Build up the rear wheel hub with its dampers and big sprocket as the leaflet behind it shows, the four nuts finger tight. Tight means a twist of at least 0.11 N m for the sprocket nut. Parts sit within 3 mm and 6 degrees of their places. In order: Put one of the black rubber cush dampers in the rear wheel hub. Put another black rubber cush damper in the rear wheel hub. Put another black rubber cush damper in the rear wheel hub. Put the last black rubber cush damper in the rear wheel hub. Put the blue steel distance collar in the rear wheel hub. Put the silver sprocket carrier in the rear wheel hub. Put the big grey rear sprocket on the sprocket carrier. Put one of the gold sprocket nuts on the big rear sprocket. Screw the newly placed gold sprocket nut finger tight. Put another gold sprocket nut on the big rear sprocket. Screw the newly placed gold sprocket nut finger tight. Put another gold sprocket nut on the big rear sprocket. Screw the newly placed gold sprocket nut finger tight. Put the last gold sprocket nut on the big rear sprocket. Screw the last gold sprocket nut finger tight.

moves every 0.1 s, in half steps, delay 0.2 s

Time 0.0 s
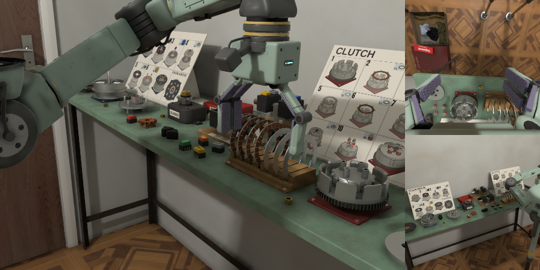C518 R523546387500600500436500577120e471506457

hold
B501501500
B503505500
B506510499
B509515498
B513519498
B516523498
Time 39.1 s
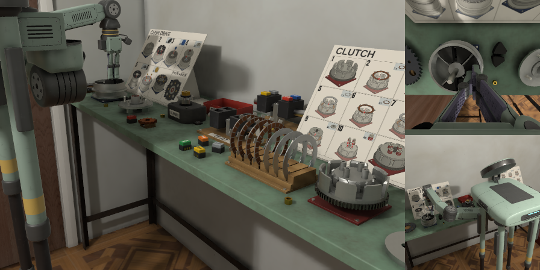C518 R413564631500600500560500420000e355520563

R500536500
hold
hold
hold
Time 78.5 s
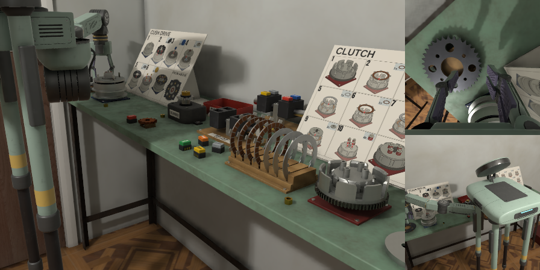C518 R391571678500600500600500505060e387527589

R498538504
R498542504500498500500
R500530502
R500520500
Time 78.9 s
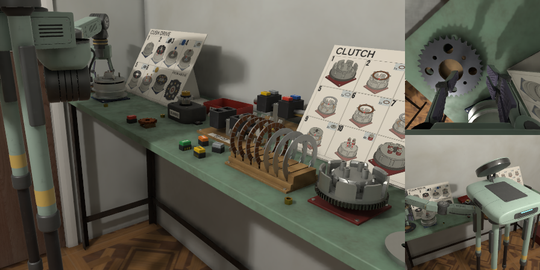C518 R390576678500600500600500506060e386529589

R500512500
hold
hold
hold
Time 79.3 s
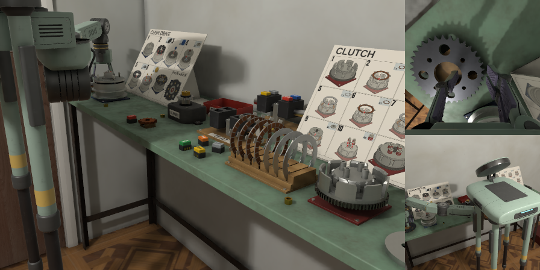C518 R390580678500600500600500506060e384531589

R500500500500500500460
R500500500500500500460
R500500500500500500460
R500500500500500500460
R498500500500500500460
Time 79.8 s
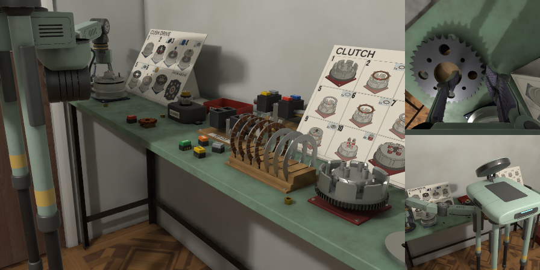C518 R390580678500600500600500506054e384531589

R498500500500500500490
R498500500500500500490
R500500500500500500490
hold
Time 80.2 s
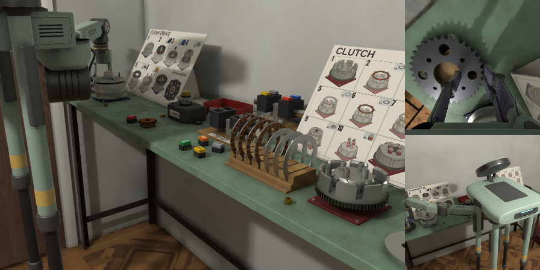C518 R391580678500600500600500506047e384531589

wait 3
R498482500
R498460500
R500426500
R502402498500500504500
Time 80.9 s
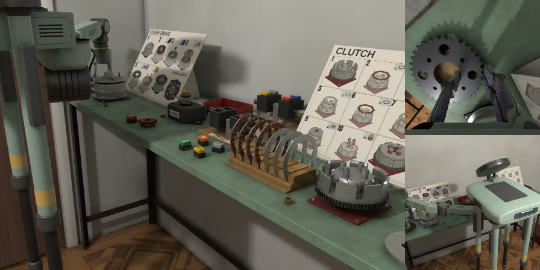C518 R390580678501600500600499506047e384531589

R510390488
R517398478500502504500
R521424471500506502500
R525458465500506502500
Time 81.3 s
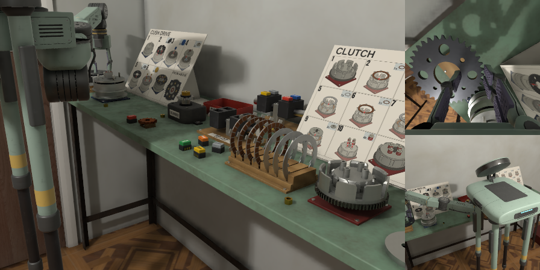C518 R391562678501600500600499506047e395523590

R525478459500506502500
R527478459500506500500
R537482447500508500500
R554490425498512502500
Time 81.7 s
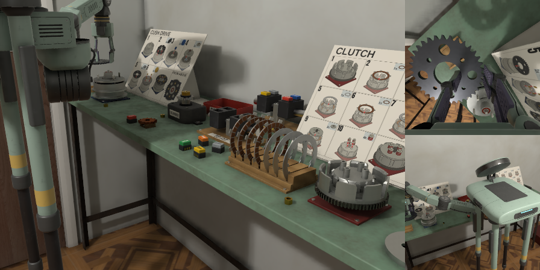C518 R397551670500600500600500502047e380516583

R565496410498514502500
R567496406498514500500
R563496410498514500500
R560498416498512500500
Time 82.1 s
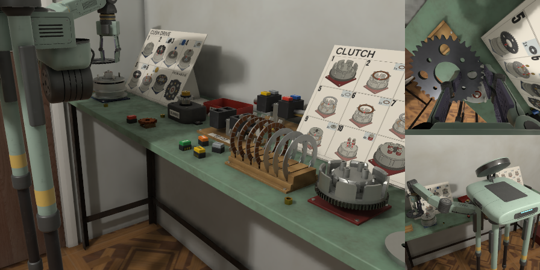C518 R408549654500600501600500494047e367513575

R548504435500510502500
R529514461500506502500
R512518482
R504520494498502500500
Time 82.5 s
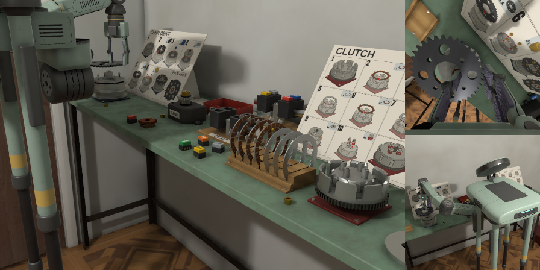C518 R418550639500600501599500486047e362513572

R500512498
R500504500
R500498500
hold
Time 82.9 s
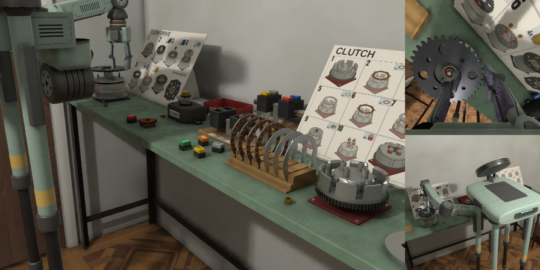C518 R420554637501600500599499485047e360515572

hold
R500498500502500504500
R502504498
R502512496502500504500
R500514498502500502500
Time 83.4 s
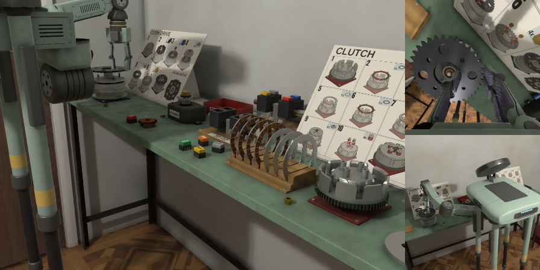C518 R420555637500600500599500485047e360515572

R500510500
R500506500
R500506498
hold
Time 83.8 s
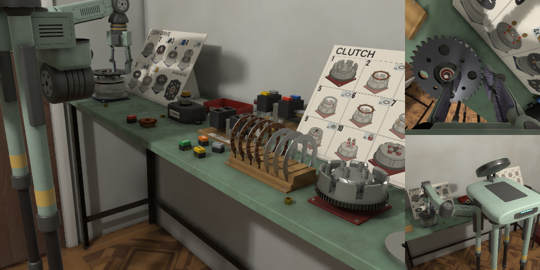C518 R420558636500600501599500485047e359516571

hold
R500496500
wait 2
R500502500
R500508500
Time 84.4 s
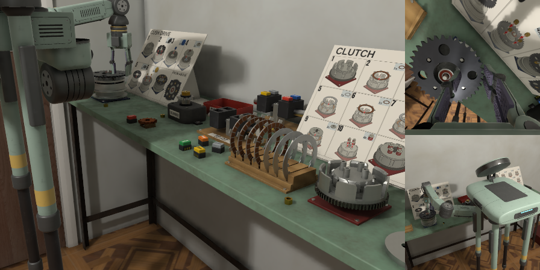C518 R420559636500600501599501485047e359516572

R498510498
R498508498
hold
R500504500
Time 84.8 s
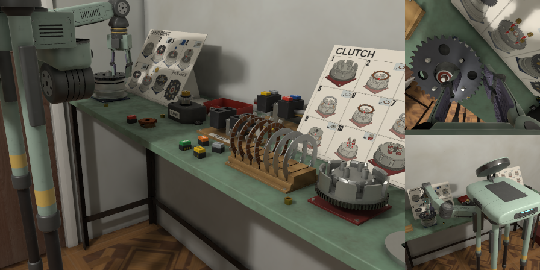C518 R420561636500600501599501484047e359517572

hold
hold
R502502500500500498510
R504500498500500498506
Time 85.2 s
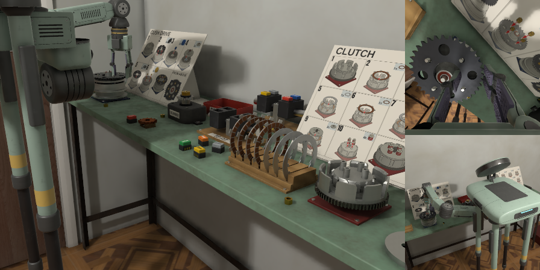C518 R420562636499600501599502484047e359517572

R504498498
hold
hold
hold
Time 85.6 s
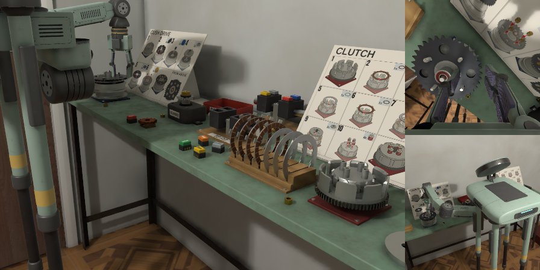C518 R421561636499600502599501484053e359517572

R500478500
R498454494500496500500
R489442462500474500500e487472476
R478448425500448500474
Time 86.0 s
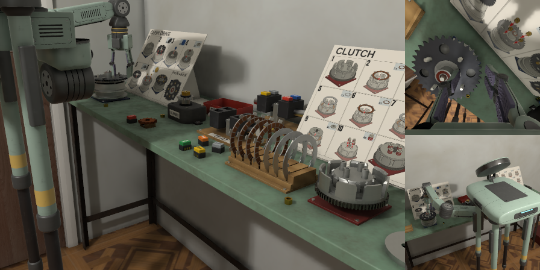C518 R420560636499600501599501485053e359517572

R471472397498430500500e444480434
R467500383498420500500e432502428
R471538397498430500500e436516434
R476568419498444498500
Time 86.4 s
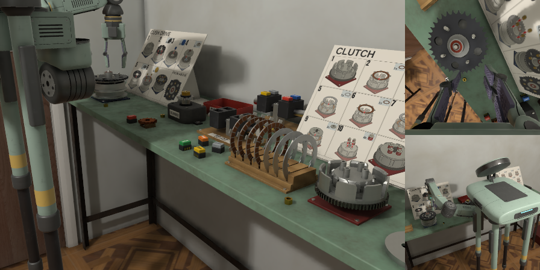C518 R416550622499600501599501517046e352511562

R485588448496464498500
R493592472496480500500
R498574490
R500552496
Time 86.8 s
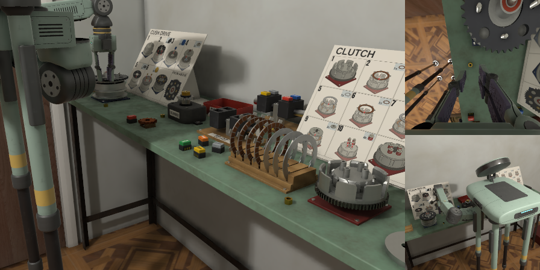C518 R411562605500600501583500556027e340515550

R500528498
R498510500
hold
hold
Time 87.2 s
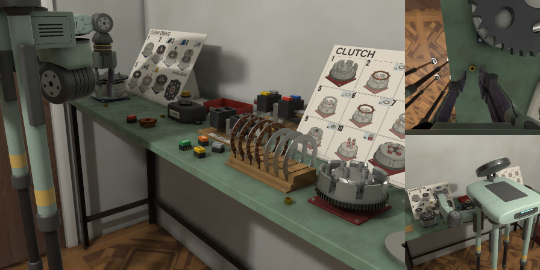C518 R411574603499600500581501558027e339519551

hold
R500520500500496498500
R498538500502494498500
R498544500
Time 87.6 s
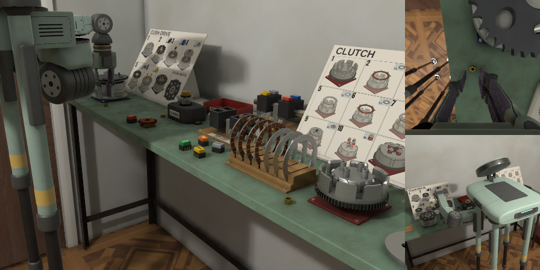C518 R411576604500600500581501559027e338520550

R500534500
R502522500
R500512500
hold
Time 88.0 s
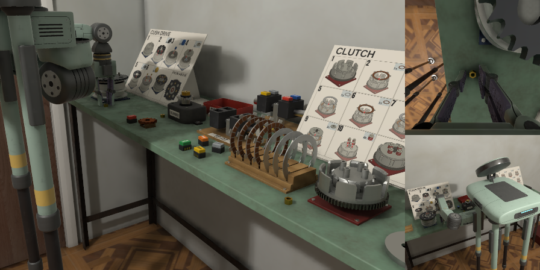C518 R410583604500600500580500560027e337523550

hold
R500500500500500500473
hold
hold
hold
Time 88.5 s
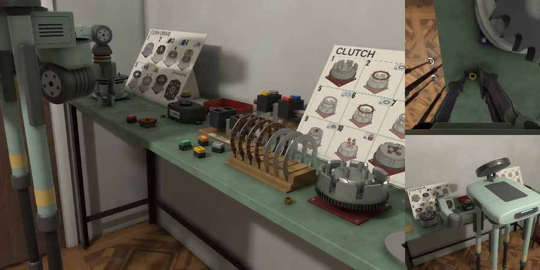C518 R410584604500600500580500560027e337524550

hold
hold
hold
hold
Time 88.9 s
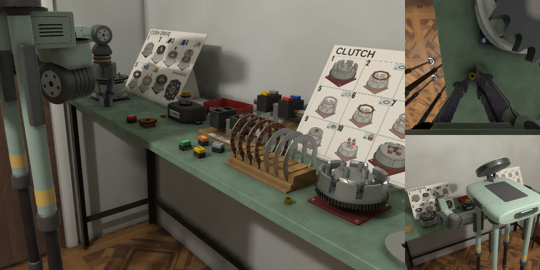C518 R410584604500600500580500560014e337524550

hold
hold
R500478500
R500452500
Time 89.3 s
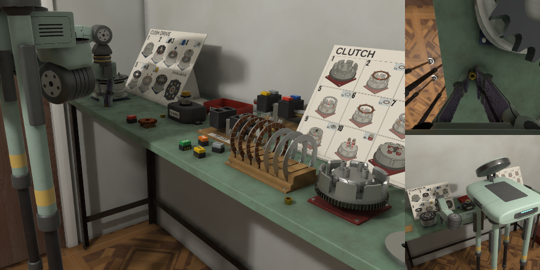C518 R410584604500600500580500560013e337524550

R500422500
R500404500e512462496
R500392502498496500500e516458498
R502392510498488500500e522464509
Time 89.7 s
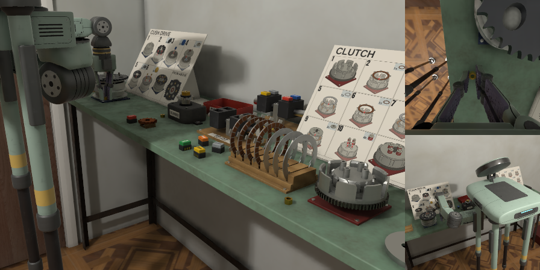C518 R410571604500600501580500560013e339517549

R505404536500464500500e531478531
R508422564500438500500e541488551
R510454586500418500500e548488557
R511482596500406502500e552492557
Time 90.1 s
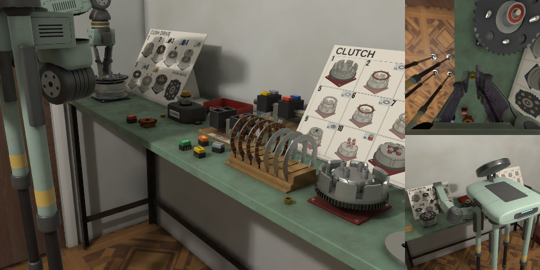C518 R411550608500600500568499574013e345512554

R511498598500402502500e554498558
R511502600502402500500e557494554
R509502596504404500500e555498550
R510504588504412502500e555504548
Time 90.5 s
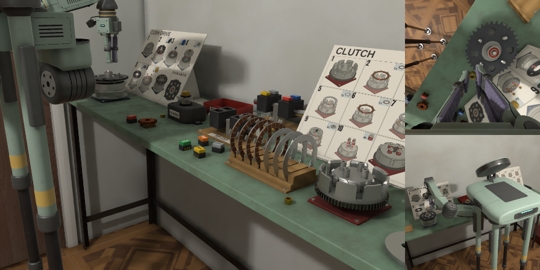C518 R413545625500600499516501599013e354511564

R506516562502438502500
R503526538502464500500
R500526518502482500500
R500522506
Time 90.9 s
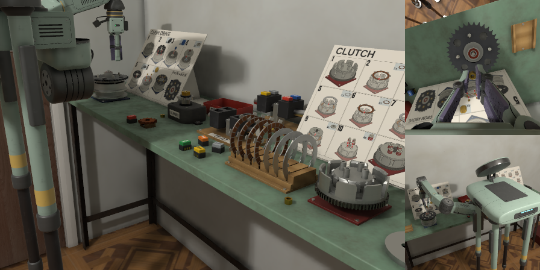C518 R416547643500600499458501591013e365511573

R502514500
R500506500
hold
hold
